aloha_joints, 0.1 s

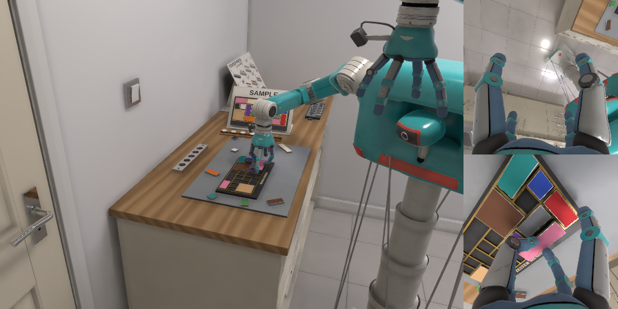R joints -40 54 25 126 -119 91 65, 161 -531 51, 0 0 -100, -49 87 0, 13, tips 0 -13 122, 75 0 122, 0 13 122, -76 0 122. L joints 123 29 -80 51 -60 109 -37, 480 58 501, 0 0 -100, 0 -100 0, 126, tips 0 73 123, 73 0 123, 0 -73 123, -73 0 123. Torso joints 547. Base. Camera 1136 318 695, -62 -65 -43, -73 69 2
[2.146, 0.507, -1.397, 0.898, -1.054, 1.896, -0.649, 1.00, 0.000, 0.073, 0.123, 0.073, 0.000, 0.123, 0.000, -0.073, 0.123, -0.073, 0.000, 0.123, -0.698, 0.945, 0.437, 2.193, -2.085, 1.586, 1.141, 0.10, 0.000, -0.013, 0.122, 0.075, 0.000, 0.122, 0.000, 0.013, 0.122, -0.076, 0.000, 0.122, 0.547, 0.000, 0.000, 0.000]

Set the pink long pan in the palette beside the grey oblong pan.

[2.146, 0.507, -1.397, 0.898, -1.054, 1.896, -0.649, 1.00, 0.000, 0.073, 0.123, 0.073, 0.000, 0.123, 0.000, -0.073, 0.123, -0.073, 0.000, 0.123, -0.691, 0.940, 0.422, 2.186, -2.097, 1.581, 1.147, 0.00, 0.000, -0.007, 0.120, 0.075, 0.000, 0.122, 0.000, 0.005, 0.118, -0.076, 0.000, 0.122, 0.547, 0.000, 0.000, 0.000]
